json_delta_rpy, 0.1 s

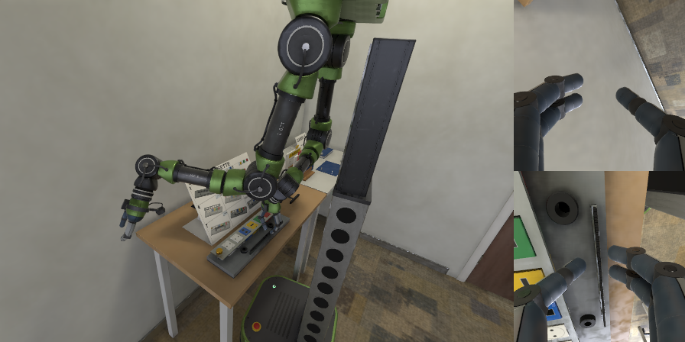R 164 53 860, -10 12 -99, -98 18 12, 23, tips 0 -23 146, 12 17 147, -12 17 147. L 534 454 1006, 47 17 -87, -64 74 -20, 34, tips 0 26 146, 12 -25 147, -12 -25 146. Base. Camera -80 851 1568, 34 -82 -46, -91 -41 6

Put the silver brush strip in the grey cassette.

{"right": {"position": {"x": -3.9, "y": -9.4, "z": 20.0}, "rotation": {"roll": 4.3, "pitch": -1.2, "yaw": -0.1}, "grip": 0.15}}
